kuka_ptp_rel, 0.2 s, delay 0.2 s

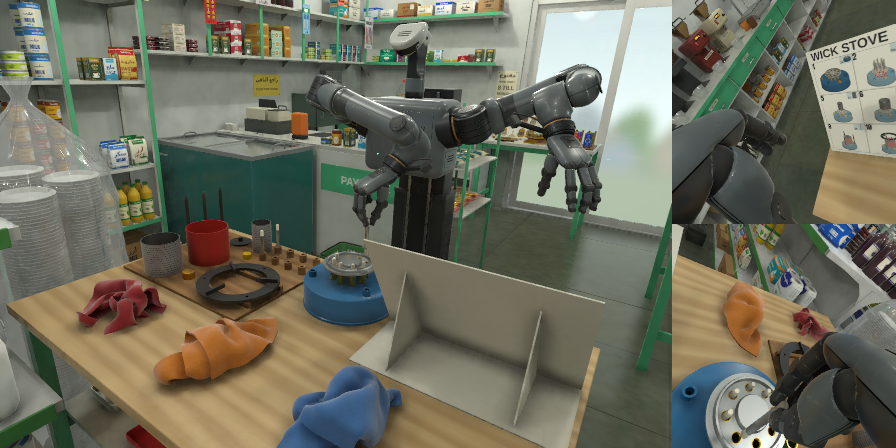R joints 108 13 -91 70 -104 94 -64, 525 123 231, 4 -4 -100, 78 -62 5, 0, tips 16 38 123, 24 57 125, 6 47 123, -14 43 56. L joints 71 139 -74 116 -91 59 -132, 399 522 332, 0 0 -100, -70 -71 0, 96, tips 17 13 122, 29 -106 123, 6 -107 125, -18 -107 121. Torso joints 683. Camera 1417 636 579, -78 -53 -33, -57 82 2

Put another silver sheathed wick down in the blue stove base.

R: PTP_REL {A1 -0.39, A2 -0.63, A3 -0.27, A4 -0.67, A5 -0.26, A6 -0.34, A7 0.06}
